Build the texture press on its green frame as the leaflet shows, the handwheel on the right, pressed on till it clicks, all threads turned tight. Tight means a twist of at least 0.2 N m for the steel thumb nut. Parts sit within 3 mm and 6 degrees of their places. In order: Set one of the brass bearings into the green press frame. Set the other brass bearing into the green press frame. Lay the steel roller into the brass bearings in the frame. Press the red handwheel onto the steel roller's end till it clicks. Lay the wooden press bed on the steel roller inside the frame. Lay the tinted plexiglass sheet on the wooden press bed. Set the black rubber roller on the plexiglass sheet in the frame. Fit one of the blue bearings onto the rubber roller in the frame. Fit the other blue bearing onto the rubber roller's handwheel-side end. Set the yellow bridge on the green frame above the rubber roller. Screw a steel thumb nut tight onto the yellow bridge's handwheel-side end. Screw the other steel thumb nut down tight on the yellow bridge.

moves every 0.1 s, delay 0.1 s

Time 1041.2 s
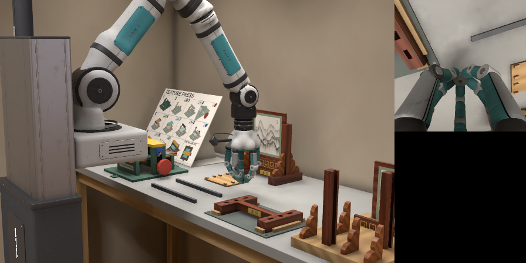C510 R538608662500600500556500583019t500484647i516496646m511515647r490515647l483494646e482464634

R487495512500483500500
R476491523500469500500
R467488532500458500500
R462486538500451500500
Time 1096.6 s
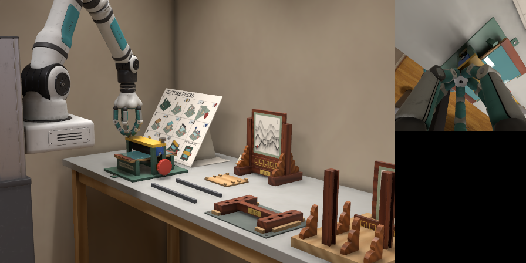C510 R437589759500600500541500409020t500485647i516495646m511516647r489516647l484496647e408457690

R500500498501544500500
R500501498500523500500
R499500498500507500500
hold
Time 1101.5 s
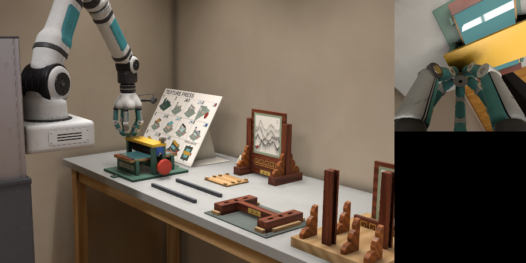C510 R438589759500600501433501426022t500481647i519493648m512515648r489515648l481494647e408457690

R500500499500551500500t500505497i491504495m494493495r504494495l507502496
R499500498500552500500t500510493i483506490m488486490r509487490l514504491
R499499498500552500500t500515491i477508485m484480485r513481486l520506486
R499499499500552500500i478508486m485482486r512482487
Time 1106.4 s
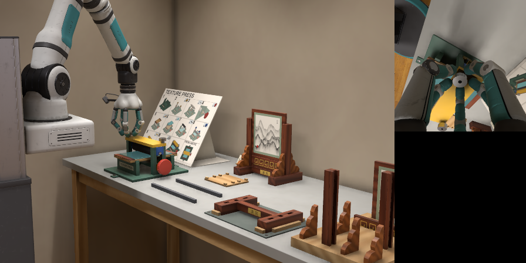C510 R438590759500600500595500532032t500476646i523492646m514519646r486519646l478493646e408457690

R499499499500448500500
R499499499500448500500
R500499499500448500500
R500499499500447499500
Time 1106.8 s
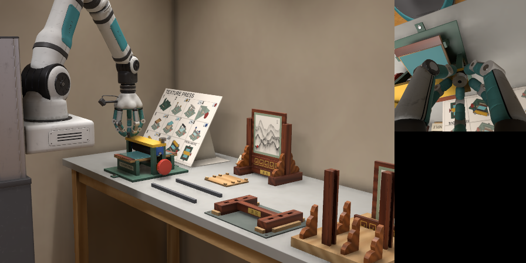C510 R437590759500600500546500589032t500476646i523492646m514519646r486519646l478493646e408457690

R500499498500447500500
R500499498500448500500
R500499499500449500500
R499499499500448500500
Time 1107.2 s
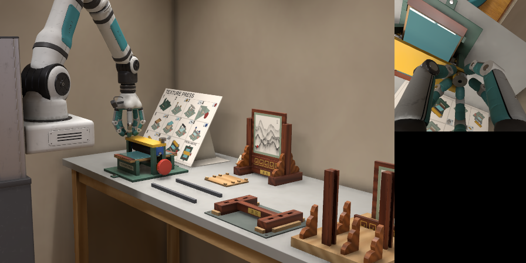C510 R438590759500600500470500595032t500476646i523492646m514519646r486519646l478493646e408457690

R499499499500448500500
R500499498501448500500
R500499498501448500500
R500499498500448500500
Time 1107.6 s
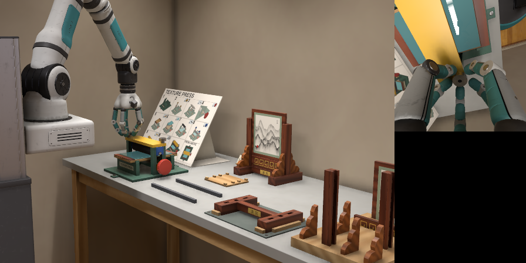C510 R437590759500600500412500548032t500476646i523492646m514519646r486519646l478493646e408457690

R500499499500448500500
R500499499500448500500
R500499499500448499500
R499499499500448500500
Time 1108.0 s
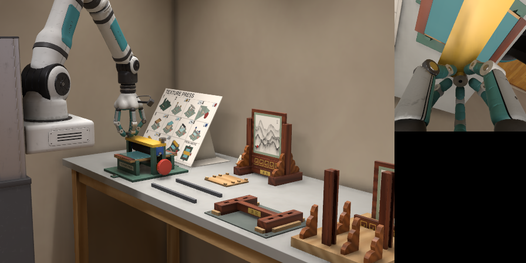C510 R438590759500600500404500473032t500476646i523492646m514519646r486519646l478493646e408457690

R499499499500453500500
R500499498501471500500
hold
hold
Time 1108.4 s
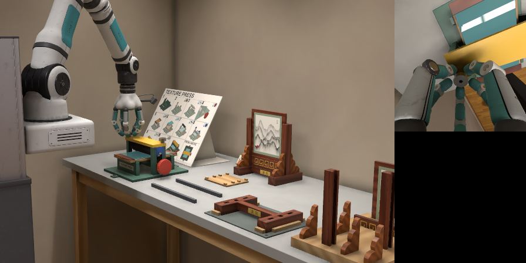C510 R437590759500600500439500421032t500476646i523492646m514519646r486519646l478493646e408457690

R500499499500500500500
hold
Rt500501500i498501500m499499500r501499500l501500500
R500499499500501500500t500504500i496501500m497497500r503496500l504501500
Ri496501500m497497500
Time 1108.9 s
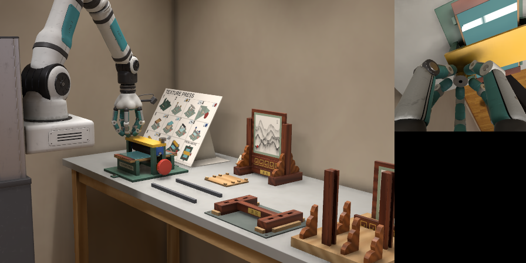C510 R438590759500600500440500420031t500477646i522493646m514519646r486519647l478493646e408457690

R500499499500502500500t500504501i495501500m497496500r503496500l504501501
R499499498500508500500t500504501i495502500m497496500r503496500l504501501
R499499498500526500500t500504500i500501500m497496500r501500500l504502500
R500499499500543500500t500502499i497502499m498498499r502498499l503501499
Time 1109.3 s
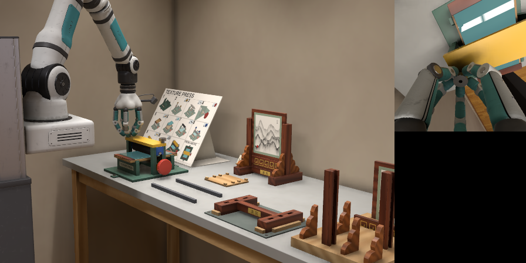C510 R438590759500600500432500427022t500481647i519493648m512515647r489515647l482494647e408457690

R500499499500551500500t500507496i489505494m494492494r506491494l510503494
R499499498500552500500t500512493i481507489m489486489r511484489l518505489
R499499498500552500500t500515491i478508486m486482486r513481486l521506486
R499499499500552500500m487484487r513483487l520506487
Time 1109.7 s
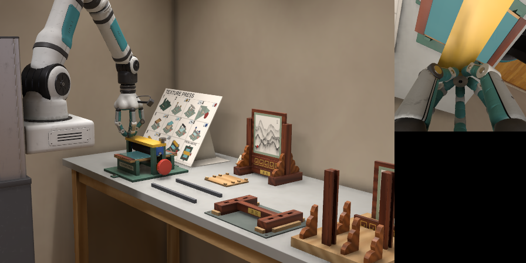C510 R438590759500600500400500492019t500483646i517493647m511514646r489514646l483495646e408457690

R499498499500552500500i480509487m487484488r513484488
R499498499500552500500l520505488
R499498499501552500500
R499498499501552500500
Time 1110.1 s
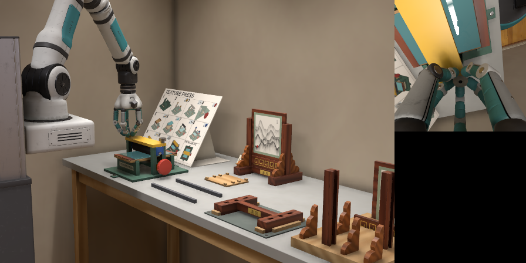C510 R438590759500600500430500571019t500483646i517493646m511514646r489514646l484495646e408457690

R499498499500553500500
R499498499500553500500
R499498499500552500500
R499498499501552500500
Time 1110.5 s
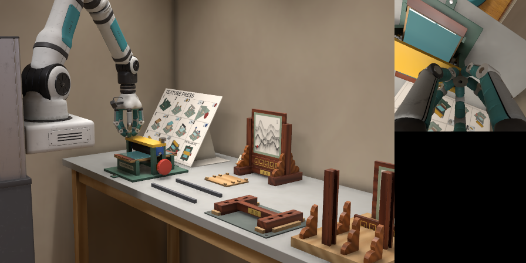C510 R438590759500600500490500600019t500483646i517493646m510514646r489514646l484495646e408457691

R499498499501552500500i481510487l521504487
R499498499500552501500
R499498500500552501500
R499498500500552500500
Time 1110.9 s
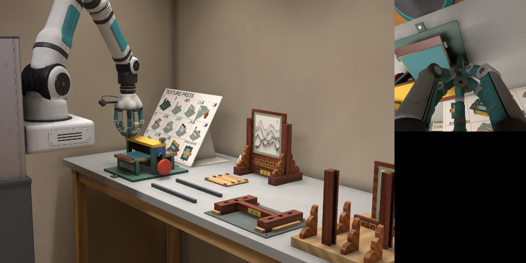C510 R438590758500600500562500578019t500483646i517494646m510515646r489514646l484495646e408457691

R499498500501552500500
R500498500501552500500
R500498499500553500500
R500498499500553500500
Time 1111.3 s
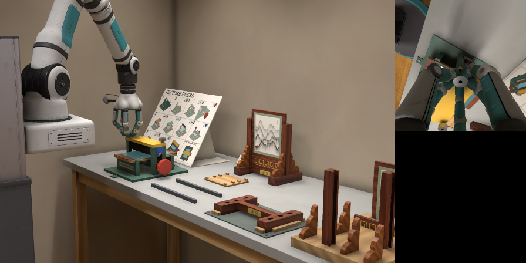C510 R438590759500600500599500512019t500483646i517494646m510515646r489514646l484495646e408457691

R500498499501552500500
R500498499501552500500i481509488m489483488r515484487
R500498499500552500500
R500498499500552500500
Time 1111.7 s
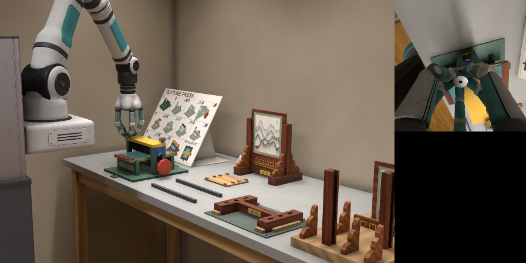C510 R438590759500600500579500439019t500483646i517494646m510514646r489514646l484495646e408457690

R500498499500552500500
R500498499501552500500
R500498499500552500500
R500498499500546500500
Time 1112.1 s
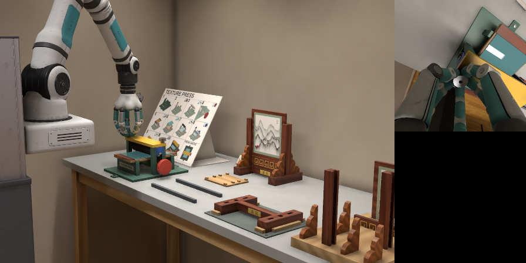C510 R438590759500600500515501401019t500483646i517494646m511514646r489514646l484495646e408457690

R500498499500527500500
hold
Rt500511494i485509490m490486490r512488490l517502490
Rt500509495i487508492m491488492r511490492l515502492
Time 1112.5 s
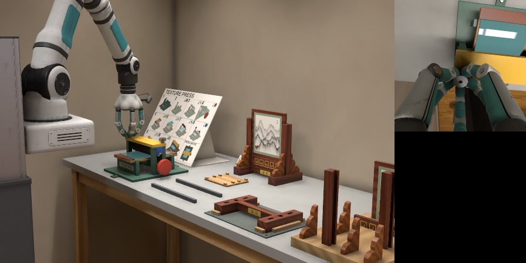C510 R438590759500600500481500402019t500483646i517494646m511514646r489514646l484495646e408457691

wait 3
R500497499
hold
hold
Rt500506497i491505495m494492495r508493495l510501495
R500498499500499500500t500501499i498501499m499498499r502498499l502500499
R500498499500498500500t500499500i501500500m501500500r500501500l499500500
R500498499501494500500
R500498499501477500500t500499500m500500499r500500499
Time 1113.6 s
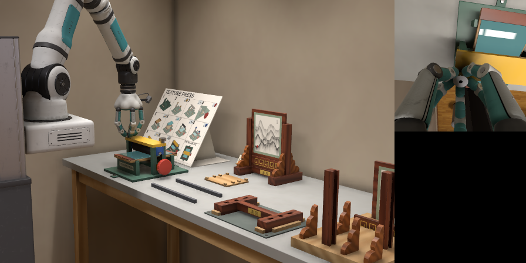C510 R438590759500600500483500401022t500482646i519494647m511516647r488515647l482495647e408457691

R500498498500458499500i501500499m500500499r500500499l499499499
R500499498500449499500t500496499i503499499m502503499r499503499l496499499
R499499499500448500500t500496499i504499500r499503499l496499499
R499499499500448500500t500497500m502502500l497499500
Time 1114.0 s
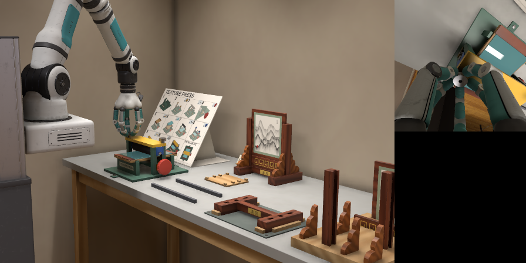C510 R438590759500600500534500406026t500480646i520494646m512517646r487517646l481494646e408457690

R500499498500448500500l498499501
R500499498500448500500r500501501
R500499499500448500500t500499501
R499499499500448500500
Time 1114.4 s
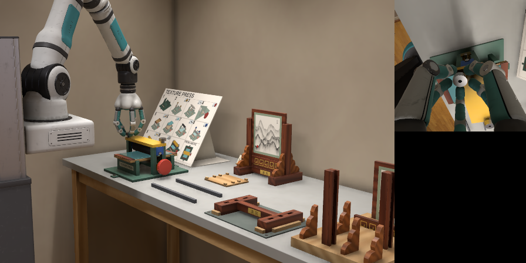C510 R438590759500600500594500465031t500477646i522493646m514519646r486519646l477493647e408457690

R499499498500448500500
R500499498500448500500
R500499499500448500500
R500499499500449500500
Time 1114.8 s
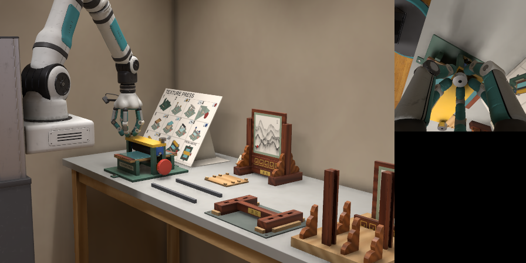C510 R437590759500600500595500532032t500476647i522493646m514519646r486520647l477493647e408457690

R500499499500448500500
R500499499500448500500
R500499499500448500500
R500499498500448500500
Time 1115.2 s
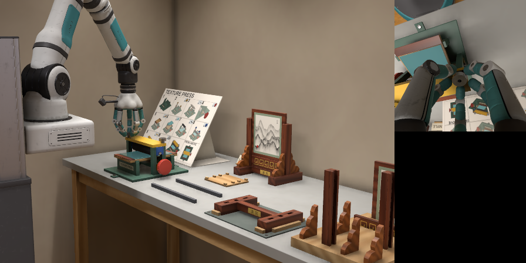C510 R438590759500600500546500589032t500476647i522493646m514519646r486520647l477493647e408457690

R500499498500448500500
R499499499500448500500
R499499499500448500500
R500499499500448500500
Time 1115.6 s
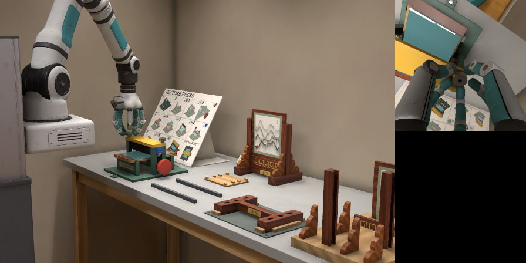C510 R438590759500600500471500596032t500476647i522493646m514519646r486520647l477493647e408457691

R500499498501448500500
R500499498501448500500
R500499499500448499500
R500499499500448499500
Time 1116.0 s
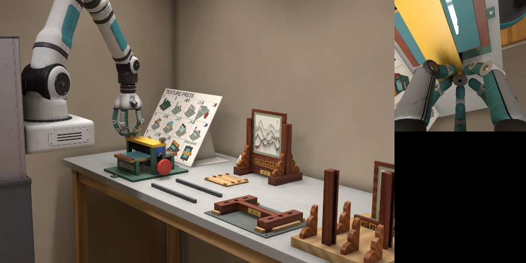C510 R438590759500600500412500548032t500476647i522493646m514519646r486520647l477493647e408457690

R499499499500448500500
R500499498500448500500
R500499498500448500500
R500499499500449500500
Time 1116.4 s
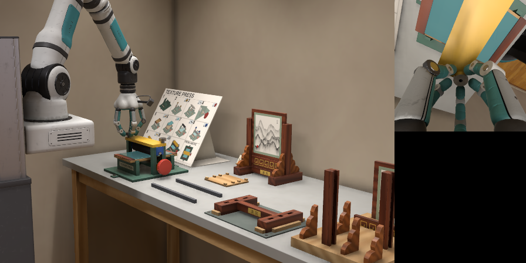C510 R438590759500600500404500473032t500476647i522493646m514519646r486520647l477493647e408457690

R499499499500453500500
R499499499500471500500
hold
hold
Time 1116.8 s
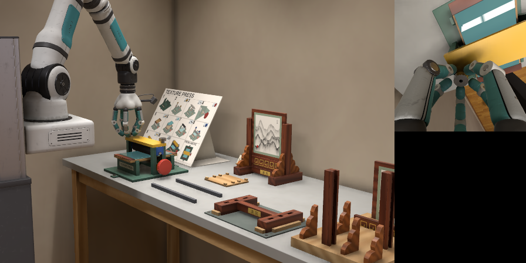C510 R437590759500600500438500422032t500476647i522493646m514519646r486520647l477493647e408457691

hold
hold
R500499498
R500500498
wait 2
